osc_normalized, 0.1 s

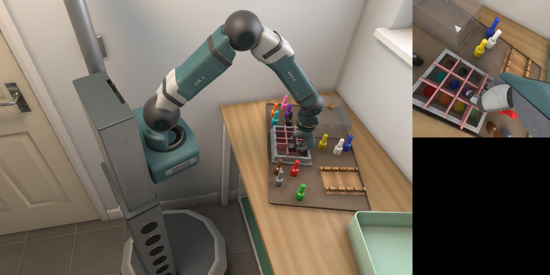R 485 -174 62, -37 46 -81, 52 -62 -59, 0, tips 47 49 116, 21 47 120, 5 41 64. Base. Camera -179 -677 908, 36 61 -71, 85 -52 -2

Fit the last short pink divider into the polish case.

[-0.003, -0.005, 0.019, 0.004, 0.004, -0.007, 1.00, 0.000, 0.000, 0.000, 0.000, 0.000, 0.000, 0.000, 0.000, 0.000, 0.000, 0.000, 0.000]
